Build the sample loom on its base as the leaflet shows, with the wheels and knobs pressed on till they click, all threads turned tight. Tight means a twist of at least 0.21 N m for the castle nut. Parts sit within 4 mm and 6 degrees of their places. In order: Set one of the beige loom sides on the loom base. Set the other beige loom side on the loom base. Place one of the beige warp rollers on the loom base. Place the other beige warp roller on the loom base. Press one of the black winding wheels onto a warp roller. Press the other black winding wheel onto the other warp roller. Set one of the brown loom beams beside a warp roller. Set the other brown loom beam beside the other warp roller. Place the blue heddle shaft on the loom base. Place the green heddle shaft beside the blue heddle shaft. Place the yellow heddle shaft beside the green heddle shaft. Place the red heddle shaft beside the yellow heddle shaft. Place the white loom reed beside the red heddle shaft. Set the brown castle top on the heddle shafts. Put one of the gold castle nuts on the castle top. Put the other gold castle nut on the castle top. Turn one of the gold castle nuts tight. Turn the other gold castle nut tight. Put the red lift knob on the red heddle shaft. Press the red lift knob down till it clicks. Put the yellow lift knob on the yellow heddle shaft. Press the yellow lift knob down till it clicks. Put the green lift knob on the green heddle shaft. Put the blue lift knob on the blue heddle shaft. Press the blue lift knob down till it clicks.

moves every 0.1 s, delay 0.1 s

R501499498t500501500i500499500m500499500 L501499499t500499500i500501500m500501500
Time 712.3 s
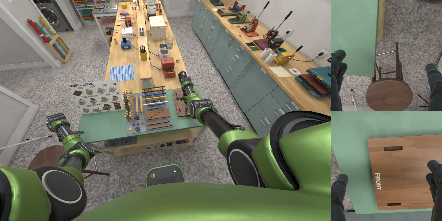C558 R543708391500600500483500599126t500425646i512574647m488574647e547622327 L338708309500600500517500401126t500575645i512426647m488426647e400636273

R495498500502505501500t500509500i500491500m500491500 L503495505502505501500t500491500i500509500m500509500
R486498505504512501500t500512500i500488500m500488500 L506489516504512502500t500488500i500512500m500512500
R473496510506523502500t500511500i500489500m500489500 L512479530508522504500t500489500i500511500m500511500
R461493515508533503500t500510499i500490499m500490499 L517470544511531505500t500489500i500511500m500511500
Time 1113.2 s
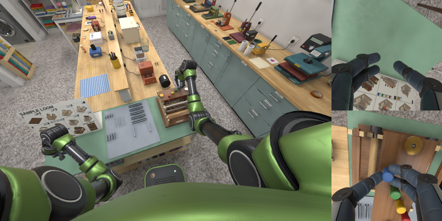C558 R528667412503600496555495417008t500486644i512512646m488511646e547633317 L348681289485599508426494433022t500520645i512481647m488481647e434655246

Rt500528484i500475487m500476487
Rt500529483m500477488
hold
R502512498
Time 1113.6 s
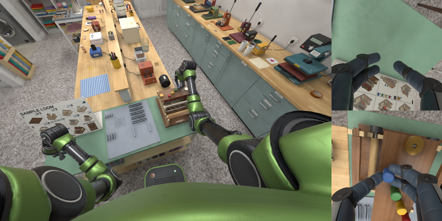C558 R528668412503600496555496417006t500488643i512512646m488511646e547633317 L348681289485599508426494433022t500520645i512481647m488481647e434655246

Rt500526485i500475487
R502506498
hold
R502503499
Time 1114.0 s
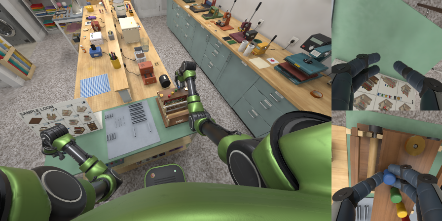C558 R528669412503600496555495417004t500490642i512511646m488510645e547634317 L348681289485599508426494433022t500520645i512481647m488481647e434655246

R502500499t500520490i500481491m500483492
Rt500507497i500493498m500494498
Rt500499500i500501500m500501500
Rt500498500i500502500m500502500
Rt500498500i500503500m500503500
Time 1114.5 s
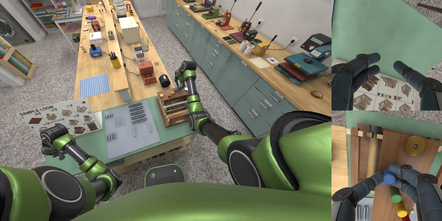C558 R528669411503600495555494417006t500488643i512512646m488511645e547634316 L348681288485599508426494433022t500520645i512481647m488481647e434655245

hold
Rt500499500i500502500
hold
R500498499
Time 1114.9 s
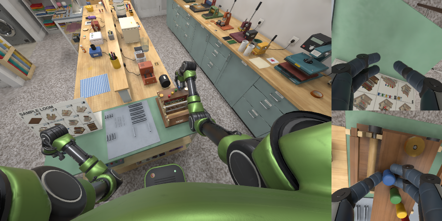C558 R528669411503600495555495417011t500486643i512514646m488514645e547634316 L348680288485599508426494433022t500520645i512481647m488481647e434655245

R500493499
R500487499
R501482499
R501480498501500500500
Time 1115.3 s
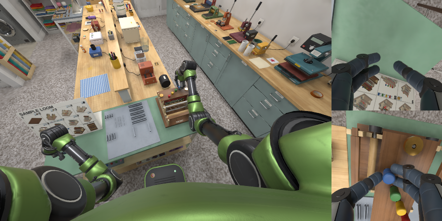C558 R528667411503600495555495417013t500485643i512515646m488515645e546634316 L348680288485599508426494433022t500520645i512481647m488481647e434655245

R500482498503500502500t500500499m500499499
R500485499504500503500
R500490499504500503500
hold
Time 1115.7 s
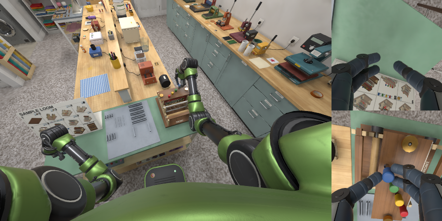C558 R528662411501600498555498417013t500484642i512515646m488514645e547634316 L348680288485599508426494433022t500520645i512481647m488481647e434655245

Rt500500501i500502500m500502501
Rt500497503i500497500m500500502
Rt500498503i500496500m500499502
Rt500500502m500497501
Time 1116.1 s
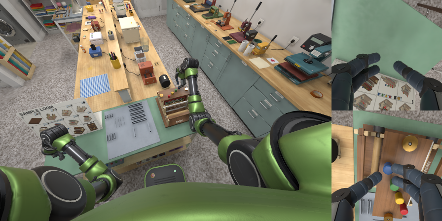C558 R528661411500600500555500416014t500484643i512516646m488515646e547634315 L348680288485599508426494433022t500520645i512481647m488481647e434655245

Rt500503501i500496500m500495500
Rt500504500i500496500m500495500
Rt500505500i500496500m500495500
Rt500505500i500496500m500495500
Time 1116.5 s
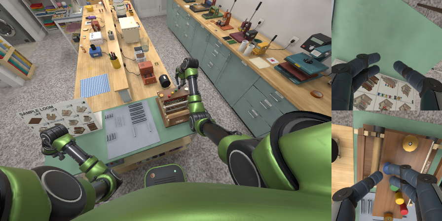C558 R528661411500600500555500416007t500486645i512510646m488510647e547634315 L348680288485599508426494433022t500520645i512481647m488481647e434655245

Rt500504500i500496500m500495500
Rt500505500i500496500m500496500
Rt500505500
Rt500502500i500501500m500499500
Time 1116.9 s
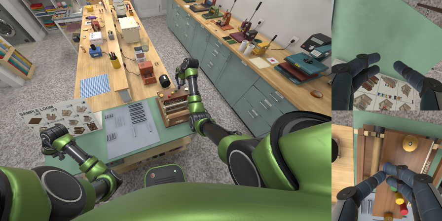C558 R528661411500600500555500416000t500491645i512505646m488505647e547634315 L348680288485599508426494433022t500520645i512481647m488481647e434655245

Rt500507497i500494498m500493497
Rt500517490i500485493m500485492
Rt500526482i500477487m500477487
Rt500521487i500483491m500483490
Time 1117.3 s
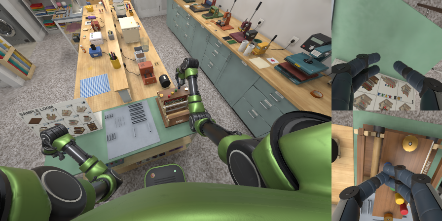C558 R528661411500600500555500416000t500496644i512502645m488502646e547634315 L348680288485599508426494433022t500520645i512481647m488481647e434655245

Rt500513493i500489494m500489494
Rt500505498i500495498m500495498
Rt500499500i500501500m500501500
R500503499t500496502i500503501m500503501
R500507499t500496501
R501510499
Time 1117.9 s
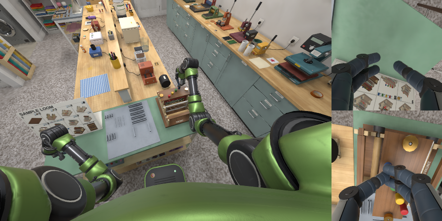C558 R528661411500600500555500416000t500496643i512503645m488502646e547634315 L348680288485599508426494433022t500520645i512481647m488481647e434655245

R501511499
R501511499
R501513498i500502501m500502501
Rt500509496i500494498m500493497
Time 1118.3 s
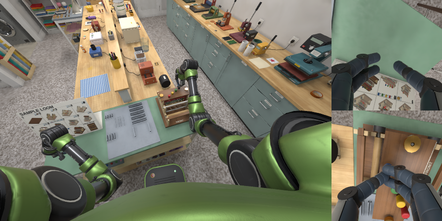C558 R528663412500600501555501416000t500495643i512502644m488501645e547635315 L348681289485599508426494433022t500520645i512481647m488481647e434655246

Rt500520488i500485492m500485491
Rt500526483i500480489m500480488
hold
Rt500521487
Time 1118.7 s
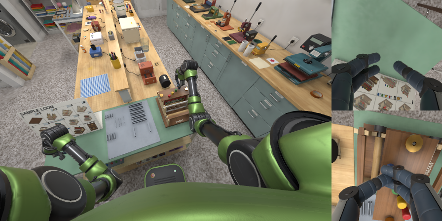C558 R528664413500600501555501416000t500500640i512499643m488499644e547635316 L348681289485599508426494433022t500520645i512481647m488481647e434655246

Rt500519488
Rt500519489i500482490m500482489
R504511496
R503512496i500483490
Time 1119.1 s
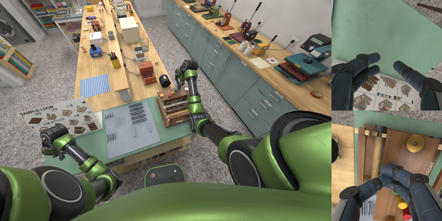C558 R528664412500600501555501417000t500501639i512498643m488498643e547635315 L348681289485599508426494433022t500520645i512481647m488481647e434655246

Rt500520488
Rt500519488m500483490
Ri500484490
R504513496t500518488
Rm500484490
Ri500485490
R504511496t500517488i500485491
R504506495t500516488i500486491m500485491
R504500495t500516488
R504494496t500516488i500487492m500486491
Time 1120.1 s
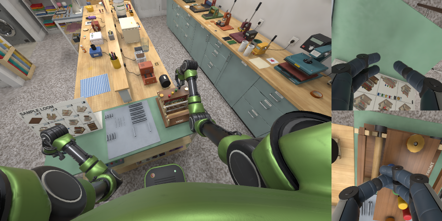C558 R528664413500600501555501417000t500501638i512498643m488498643e547635315 L348681289485599508426494433022t500520645i512481647m488481647e434655246

R503490496t500516488m500487492
R502489497t500507494i500497498m500496497
R501490498t500489502i500513504m500513504
Rt500477505i500525506m500525506
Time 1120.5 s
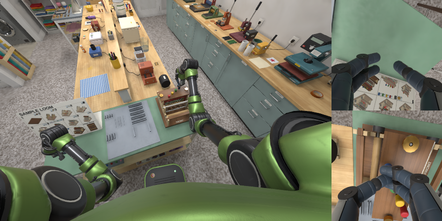C558 R528662411500600500555500416000t500500638i512498643m488498643e547635315 L348680288485599508426494433022t500520645i512481647m488481647e433655245

Rt500476506i500525506m500525506
Rt500483504i500517503m500516503
Rt500494502i500506500m500506500
Rt500500501i500500499m500501499
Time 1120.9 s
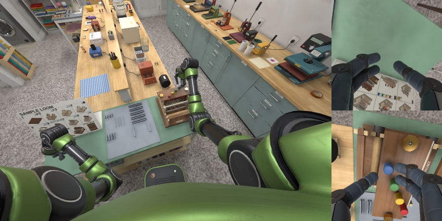C558 R528661411500600500555500416028t500477644i512522648m488522648e547634315 L348680288485599508426494433022t500520645i512481647m488481647e434655245

Rm500499499
Rt500502501
Ri500499500m500499500
Rm500499500
Rt500501500i500498499
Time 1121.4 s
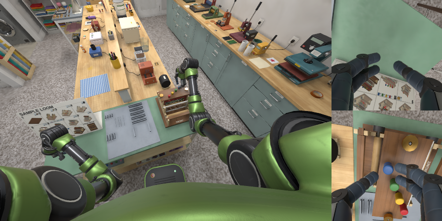C558 R528661411500600500555500416025t500478645i512521647m488521647e547634315 L348680288485599508426494433022t500520645i512481647m488481647e434655245

Rt500501500m500499499
hold
Rt500501500i500499500m500498499
Rm500499500
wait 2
R504487500
R508473501
R520458503
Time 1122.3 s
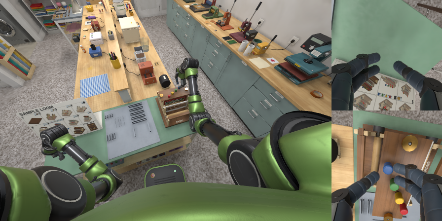C558 R528660411500600500555500416023t500479645i512519647m488519647e547634315 L348680288485599508426494433022t500520645i512481647m488481647e434655245

R529451504
R534452504
R532460503
R523473502
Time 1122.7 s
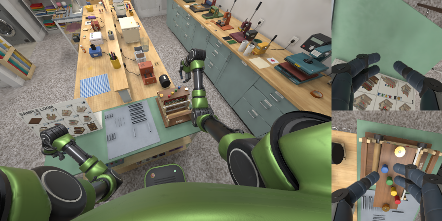C558 R536646413500600500555500416023t500479645i512519647m488519647e550630320 L348680288485599508426494433022t500520645i512481647m488481647e434655245

hold
hold
hold
hold
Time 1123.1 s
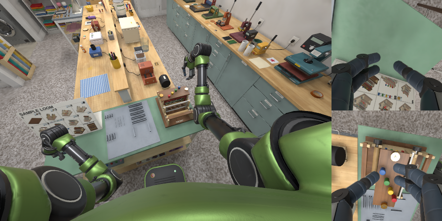C558 R540642413500600500555500417023t500479645i512519647m488519647e552628323 L348680288485599508426494433022t500520645i512481647m488481647e434655245

hold
hold
hold
hold
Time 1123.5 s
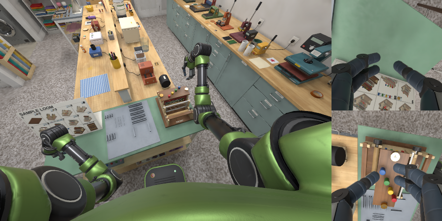C558 R540642413500600500555500416023t500479645i512519647m488519647e552628323 L348680288485599508426494433022t500520645i512481647m488481647e434655245

hold
hold
hold
hold
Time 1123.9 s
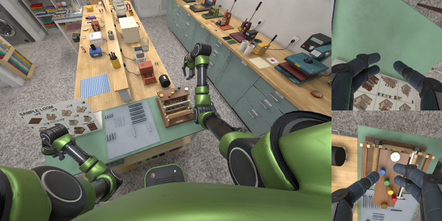C558 R540642413500600500555500416023t500479645i512519647m488519647e552628323 L348680288485599508426494433022t500520645i512481647m488481647e434655245

done
